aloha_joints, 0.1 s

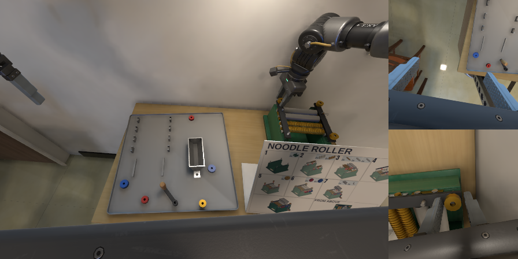R joints 101 36 -126 71 -65 18 37, 605 -409 148, 0 0 -100, 100 -3 0, 37. L joints 151 50 -135 118 -80 34 135, 420 400 396, 0 0 -100, -17 -98 0, 110. Torso joints 804. Base. Head -3 56. Camera 121 -4 668, 56 -3 -83, -5 -100 0
[2.632, 0.878, -2.356, 2.052, -1.396, 0.588, 2.365, 1.00, 1.770, 0.636, -2.200, 1.243, -1.132, 0.312, 0.652, 0.33, 0.804, 0.000, 0.000, 0.000, -0.055, 0.977]

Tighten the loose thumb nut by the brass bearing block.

[2.633, 0.878, -2.355, 2.052, -1.397, 0.590, 2.364, 1.00, 1.771, 0.637, -2.200, 1.244, -1.133, 0.313, 0.277, 0.11, 0.804, 0.000, 0.000, 0.000, -0.055, 0.977]
